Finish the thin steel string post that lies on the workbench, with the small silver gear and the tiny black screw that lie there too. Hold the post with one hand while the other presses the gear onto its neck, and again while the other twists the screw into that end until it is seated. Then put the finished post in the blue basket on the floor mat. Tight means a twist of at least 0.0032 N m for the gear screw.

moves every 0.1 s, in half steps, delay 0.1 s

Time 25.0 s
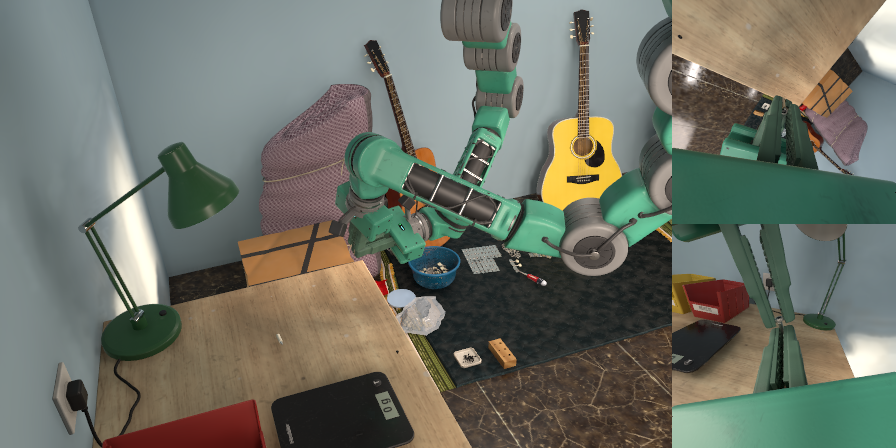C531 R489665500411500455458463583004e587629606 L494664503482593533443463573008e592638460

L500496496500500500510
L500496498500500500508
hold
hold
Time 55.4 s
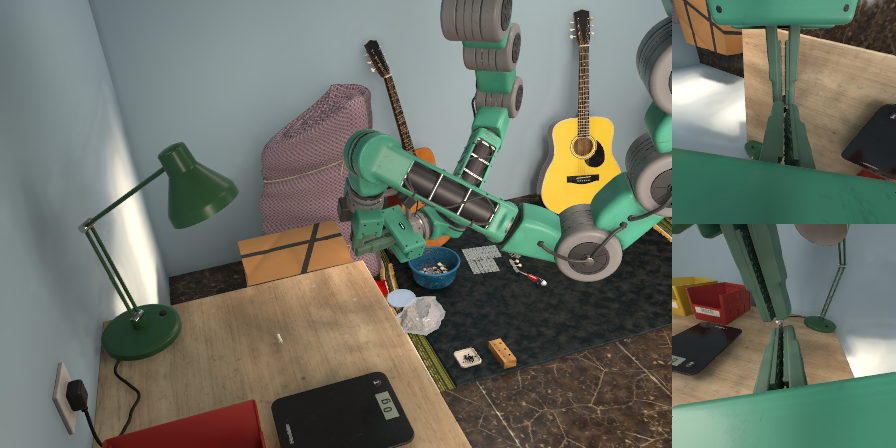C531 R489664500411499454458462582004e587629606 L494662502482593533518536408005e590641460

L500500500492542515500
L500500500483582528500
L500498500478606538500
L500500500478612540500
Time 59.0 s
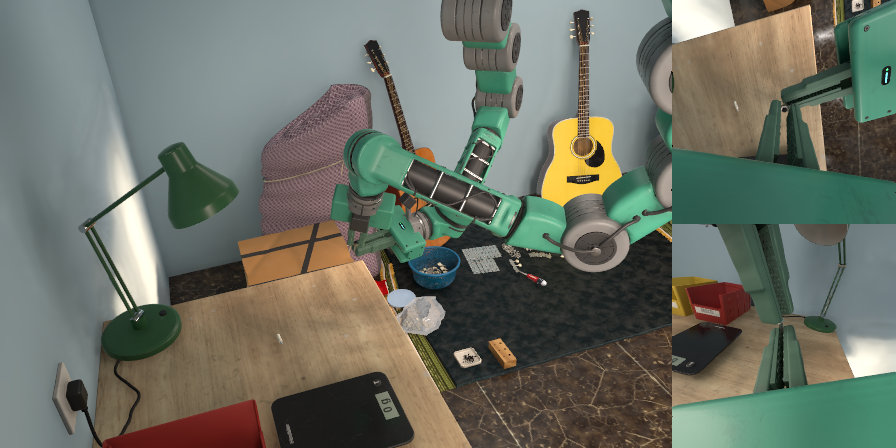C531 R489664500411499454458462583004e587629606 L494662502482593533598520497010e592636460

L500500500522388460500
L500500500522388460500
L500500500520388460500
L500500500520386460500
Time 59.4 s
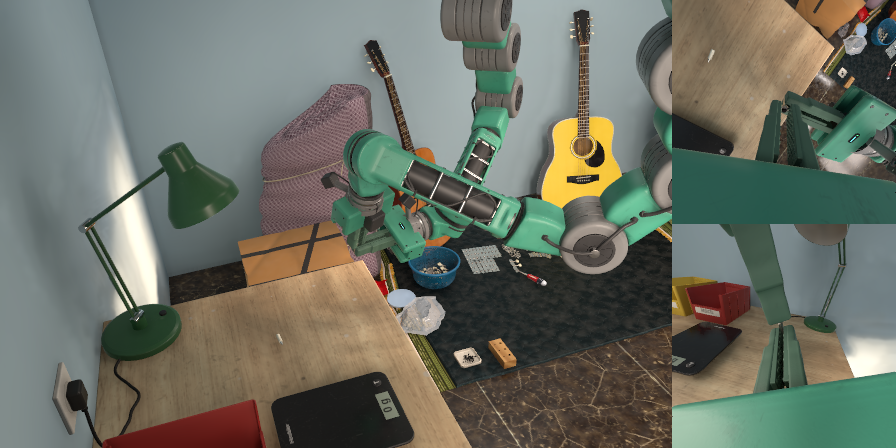C531 R489664500411499454458462583004e587629606 L494662502482593533573490567010e591637460

L500500500522388460500
L500500500522388460500
L500500500522386460500
L500500500520388460500
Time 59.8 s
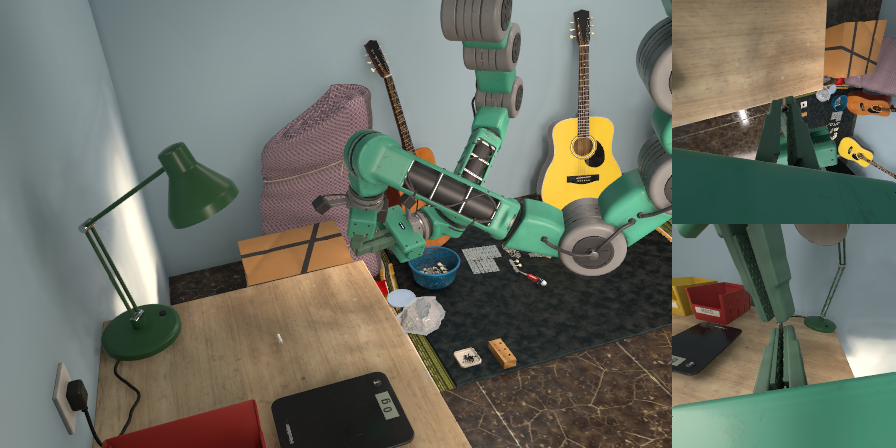C531 R489664500411499454458462583004e587629606 L494662501482593533501466594010e591638460

L500500500522388460500
L500500500522388460500
L500500500522388460500
L500500500522388460500
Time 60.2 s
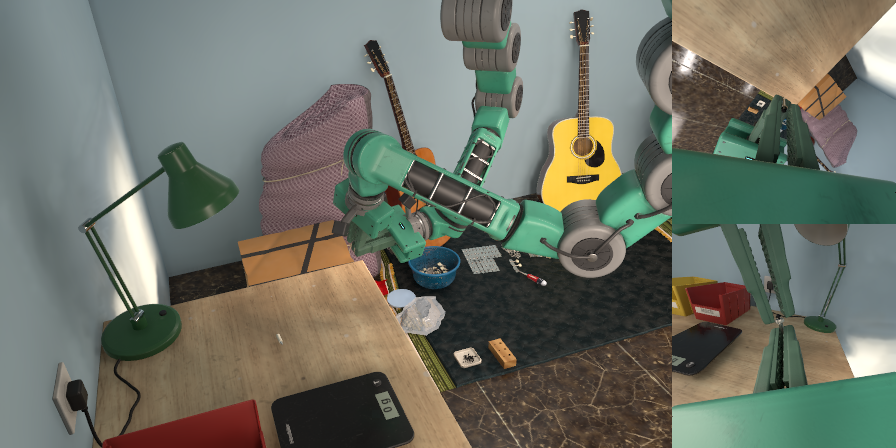C531 R489664500411499454458462583004e587629606 L494662502482593533422466552010e591639460

L500500500522388460500
L500500500522386460500
L500500500522388460500
L500500502522388460500
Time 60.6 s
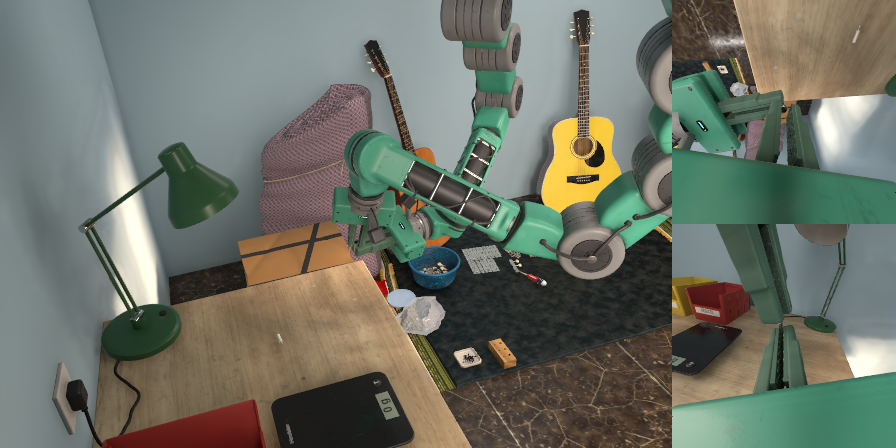C531 R489664500411499454458462583004e587629606 L494662502481592533402485487010e591639460

L500500500522388460500
L500500500522388460500
L500500500523388458500
L500500500522388460500
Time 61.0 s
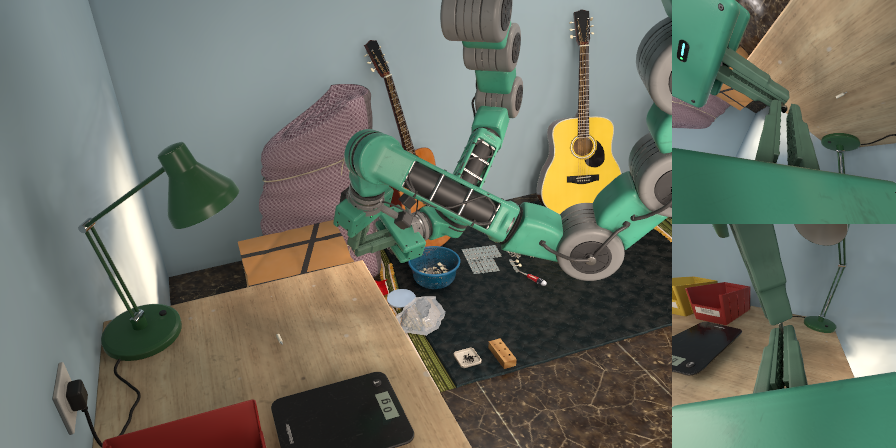C531 R490664500411499454458462583004e587629606 L494662502482593533447519417010e590640460

L500500500522388460500
L500500500520394462500
L500500500513430473500
L500500500505470488500
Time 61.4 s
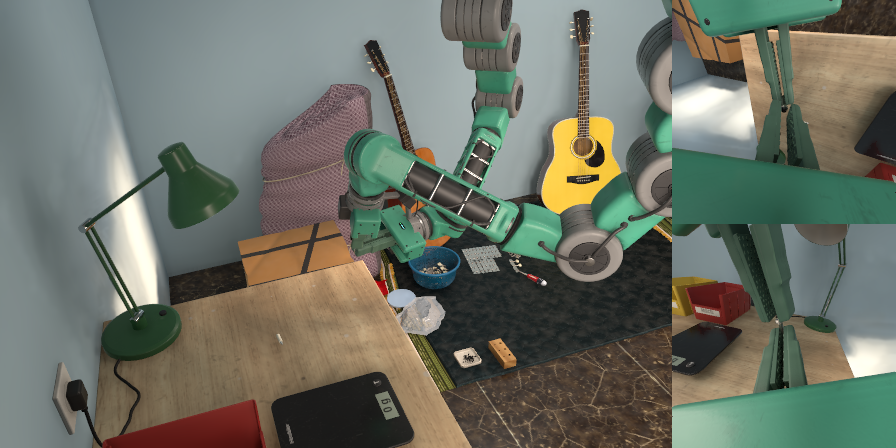C531 R489664500411499454458462583004e587629606 L494662502482593533512535407010e590641460

hold
hold
hold
L500500500500500500490
hold
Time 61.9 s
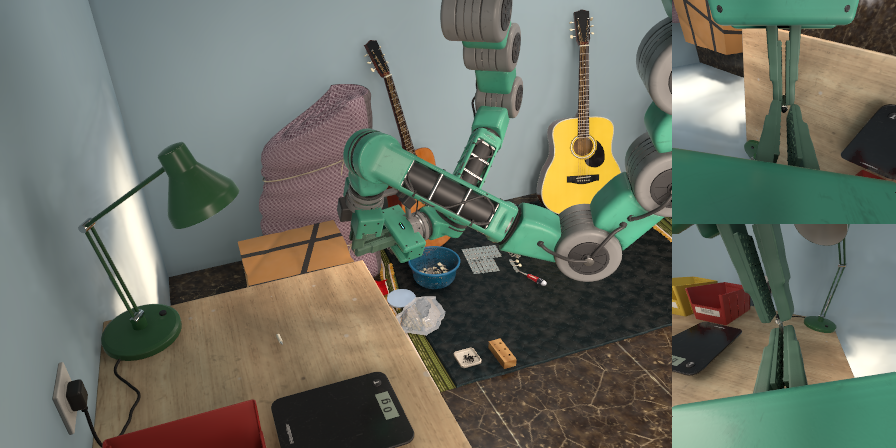C531 R489664500411499454458462583004e587629606 L494662502482593533518536408010e590641460

L500500500
hold
hold
hold
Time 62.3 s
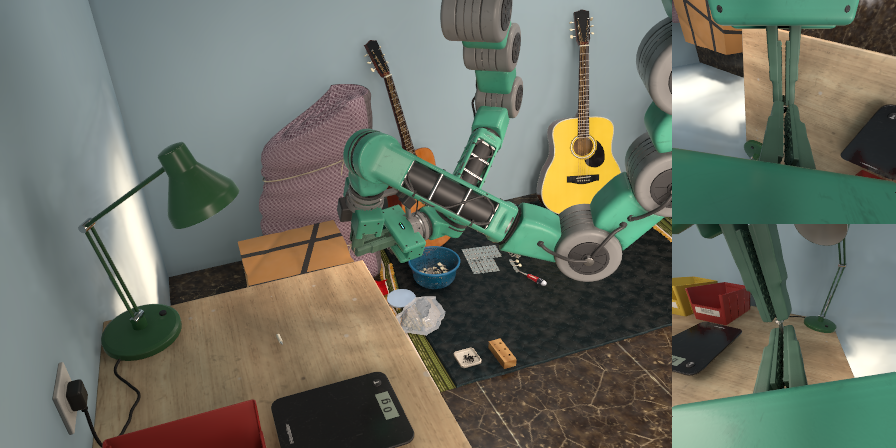C531 R489664500411499454458462582004e587629606 L494662502482593533518536408005e590641460

L500500500497524510500
L500500500488564523500
L500500500480596534500
L498500500478610540500
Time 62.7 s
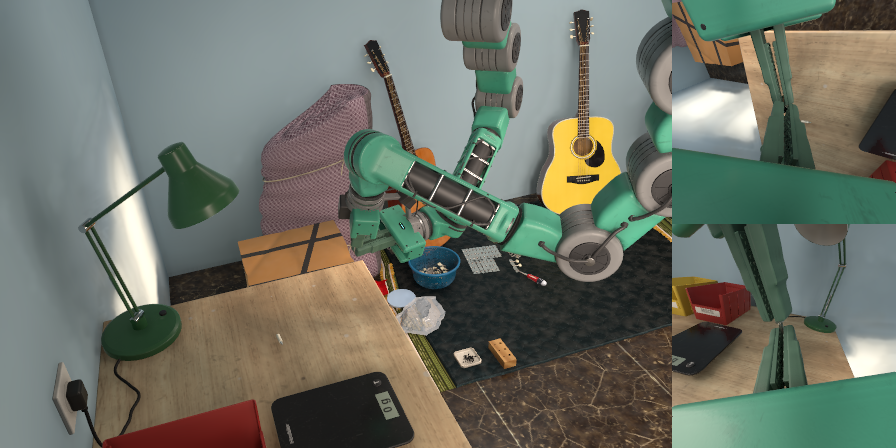C531 R490664500411499454458462583004e587629606 L494662502482593533490532406004e590641460

L500500500478614540500
L500500500478612540500
L500500500478612540500
L500500500478612540500
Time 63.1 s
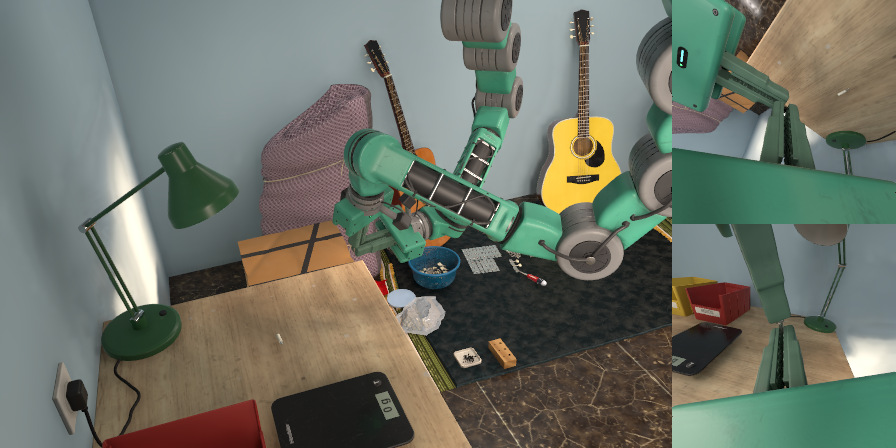C531 R489664500411499454458463583004e587629606 L494662502482593533421506439004e590640460

L500498500478612540500
L500500500478612540500
L500500500478612540500
L500500500478612538500
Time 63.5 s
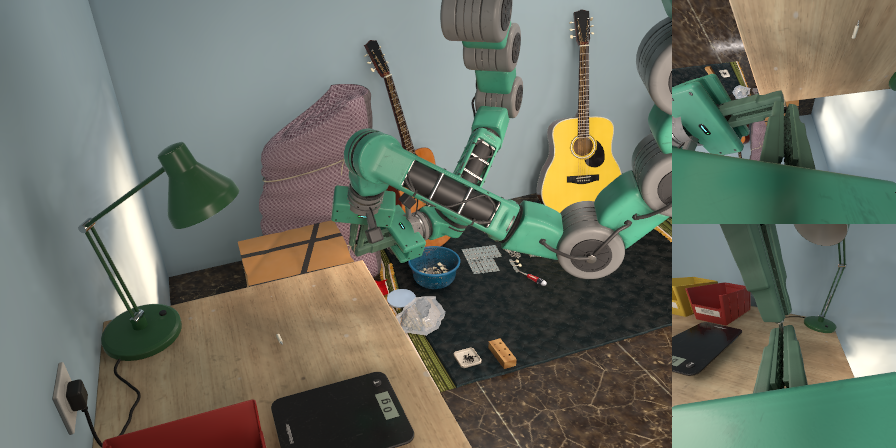C531 R489663500411499454458463583004e587629606 L494662502482593533404477512004e591639460

L500500500478610538500
L500500500478612540500
L500500500477614542500
L500500500478614540500
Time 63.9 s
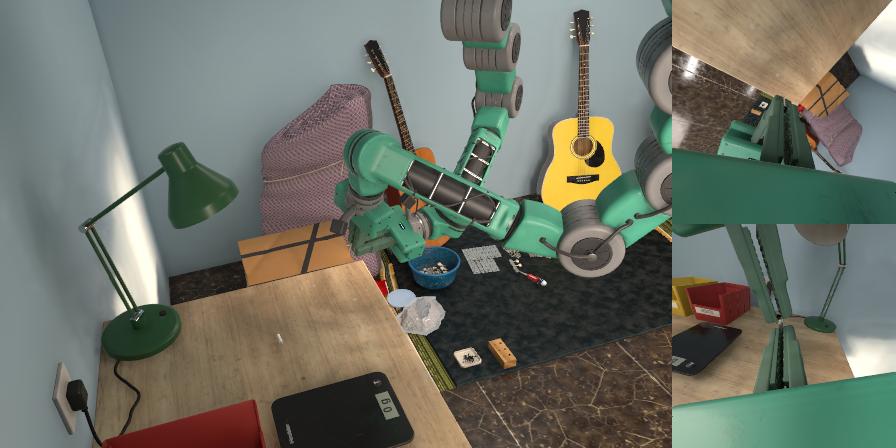C531 R489664500411499454458463582004e587629606 L494662502482593533448463577004e591638460

L500500500478612540500
L500500500478612540500
L500500500480612540500
L500500500478612540500
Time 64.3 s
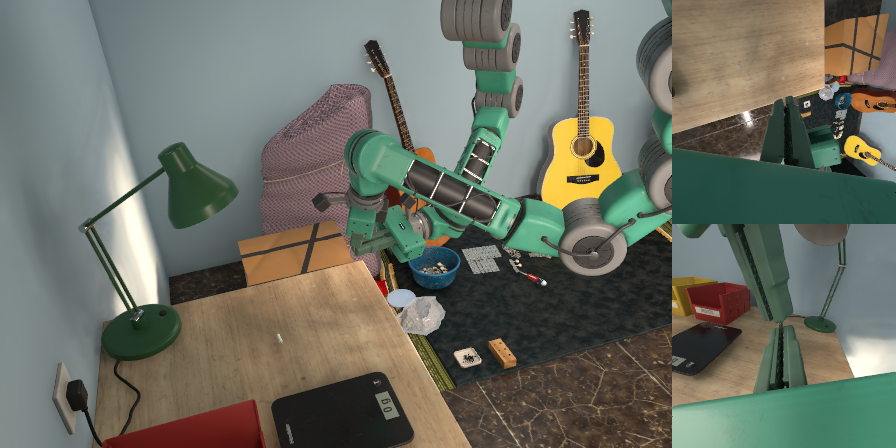C531 R489664500411499454458462582004e587629606 L494662502482593533526473593004e591638460

L500500498478612540500
L500500500478612540500
L500500500478612540500
L500500500478612540500
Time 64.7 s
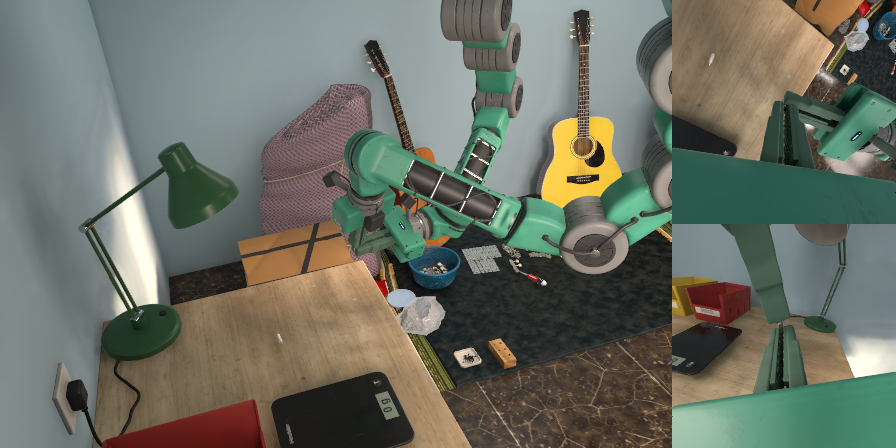C531 R489664500411499454458462582004e587629606 L494662502482593533588500548004e591637460

L500500500478612540500
L500500500478612540500
L500500500478612540500
L500500500478612540500
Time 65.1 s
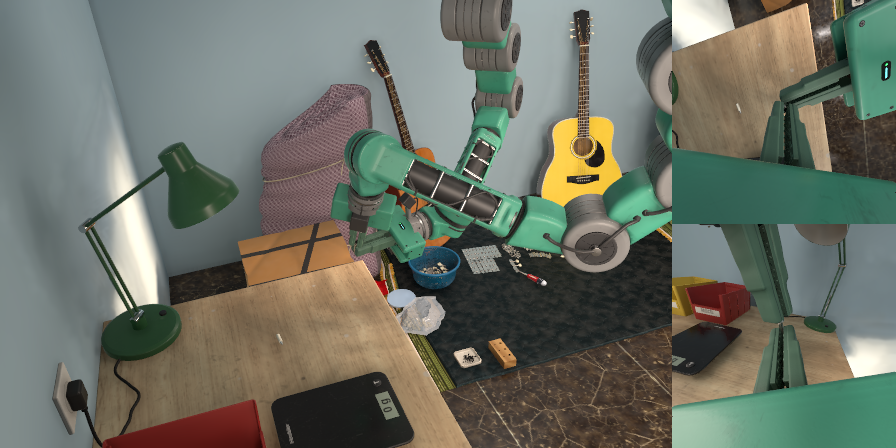C531 R489664500411499454458462582004e587629606 L494662502482593533592528474004e592636460

L500500500483590530510
L500500500490550517504
L498498500502492498500
L500498500512438479500
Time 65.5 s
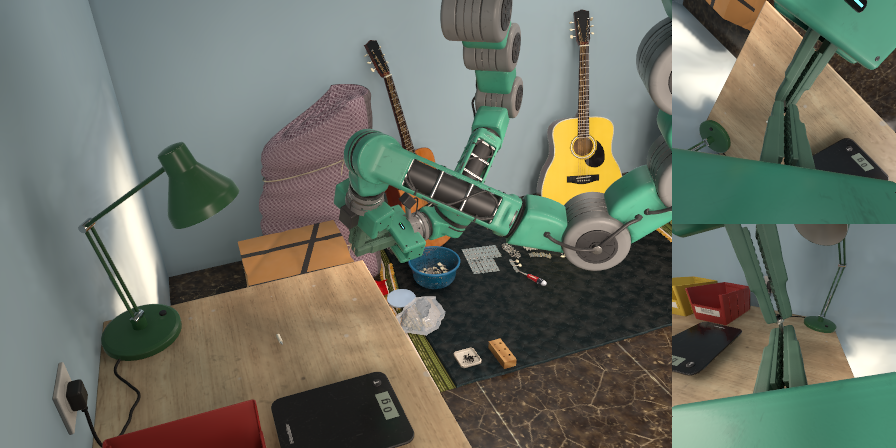C531 R489664500411499454458462582004e587629606 L494663502482593533562537431004e592635460

L500500500520402466500
L500500500522390460500
L500500500522388460500
L500500500522386460500
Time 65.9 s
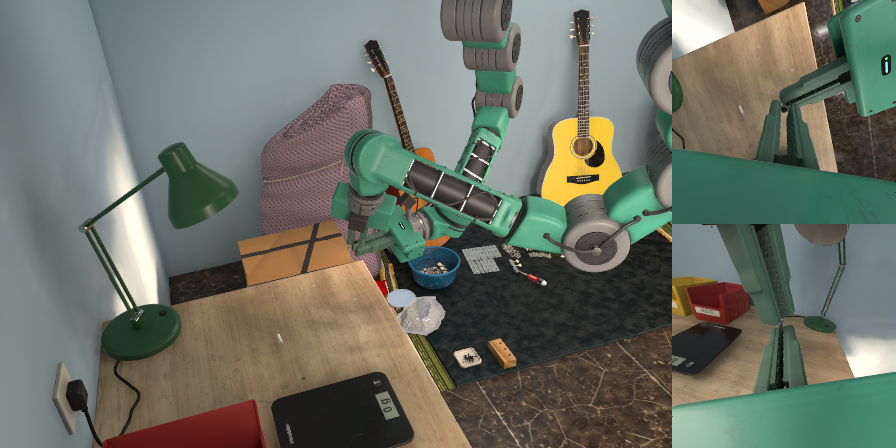C531 R489664500411499454458462583004e587629606 L494662502482593533596523488010e592636460

L500500500522388460500
L500500500522388460500
L500500500522388460500
L500500500522386460500
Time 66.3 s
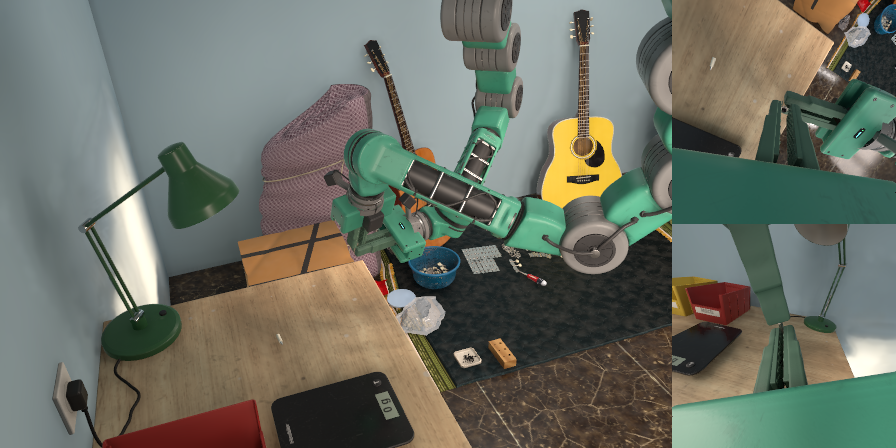C531 R489664500411499454458462583004e587629606 L494662502482593533579494561010e591637460

L500500500522388460500
L500500500522388460500
L500500500522388460500
L500500500522388460500
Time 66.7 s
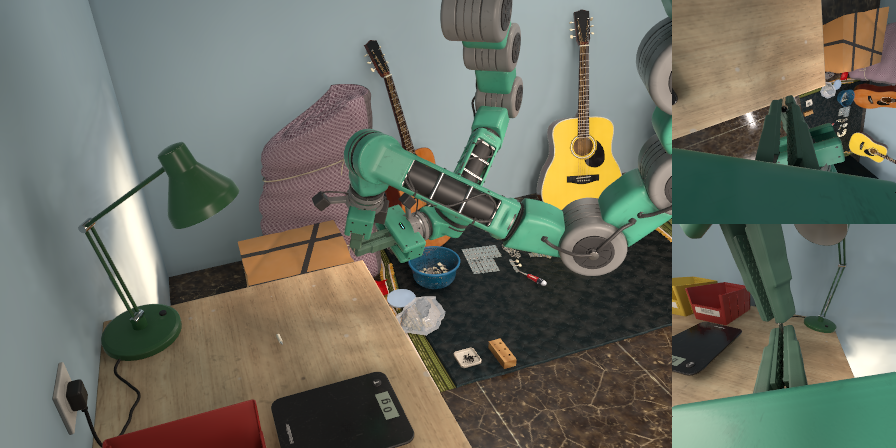C531 R489664500411499454458462583004e587629606 L494662502482593533511468594010e591638460

L500500500522388460500
L500500500522386460500
L500500500522388460500
L500502500522388460500
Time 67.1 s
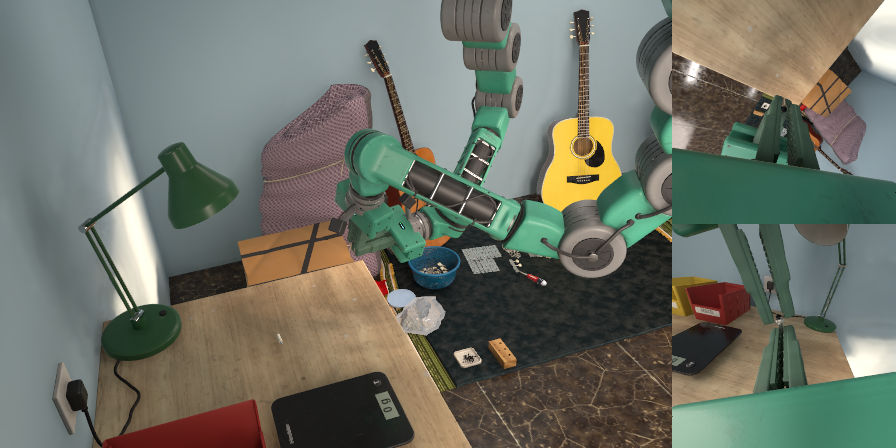C531 R489664500411499454458462583004e587629606 L494662502481593533428464560010e591639460

L500500500523388458500
L500500500523388458500
L498498500522388460500
L500500500522388460500
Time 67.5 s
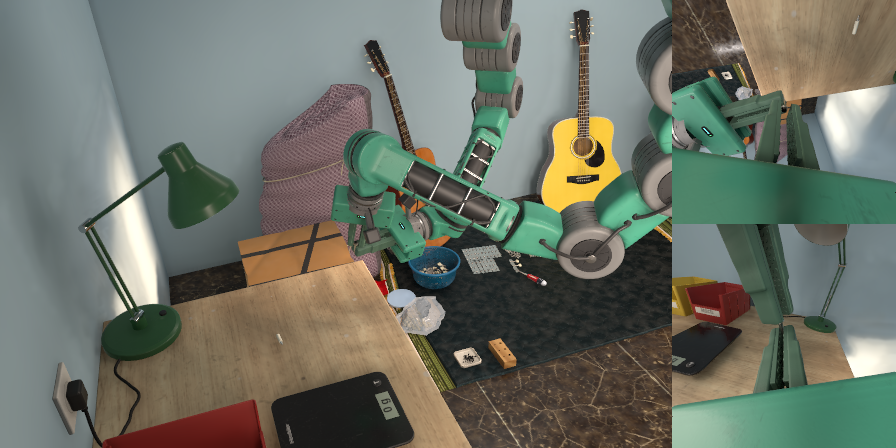C531 R489664500411499454458462583004e587629606 L494662502482593533402482496010e590639460

L502500500522388460500
L500500500522386460500
L500500500522386460500
L500500500522388460500
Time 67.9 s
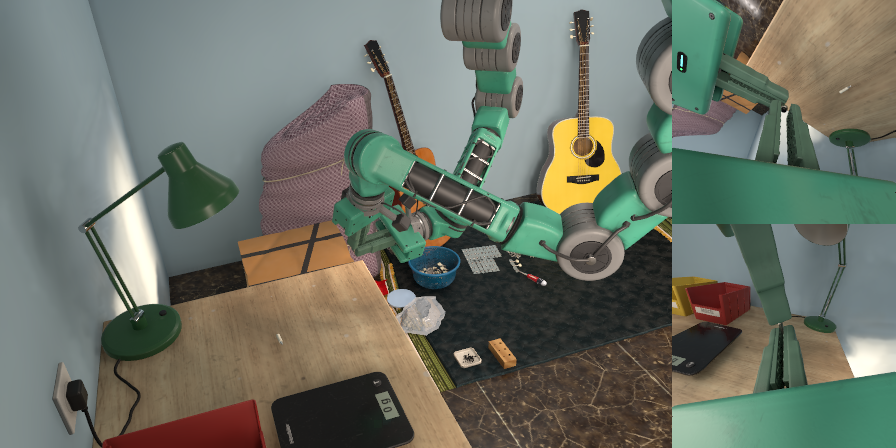C531 R489664500411499454458462583004e587629606 L494662502481593533432512428010e590640460

L500500500522388460500
L500500500523388458500
L500500500517412468500
L500500500510452483500
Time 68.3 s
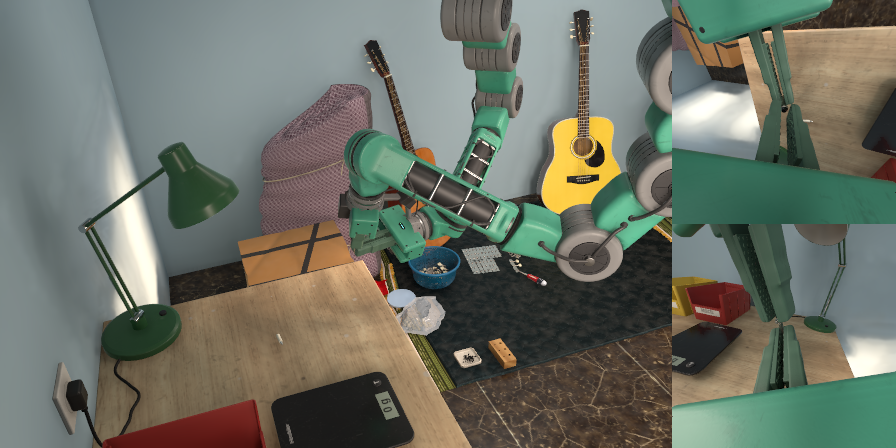C531 R489664500411499454458462583004e587629606 L494662502482593533505535406010e590641460

hold
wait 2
L500500500500500500490
hold
hold
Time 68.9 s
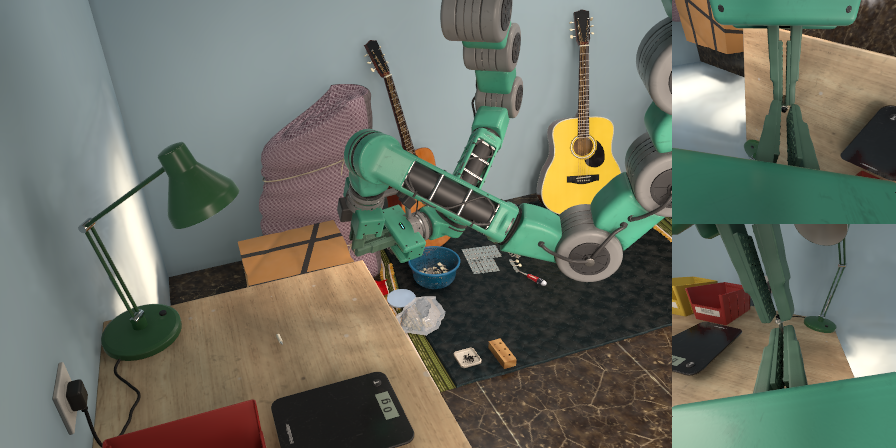C531 R489664500411499454458462583004e587629606 L494662502482593533519536409010e590641460

hold
hold
hold
hold
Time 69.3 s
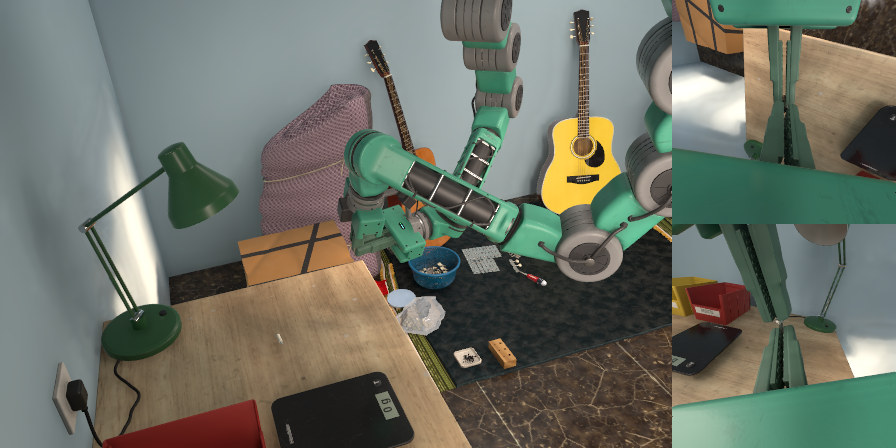C531 R489664500411499454458463583004e587629606 L494662502482593533519536409004e590641460

hold
L500500500495524508500
L500500500488564523500
L500500500480598534500
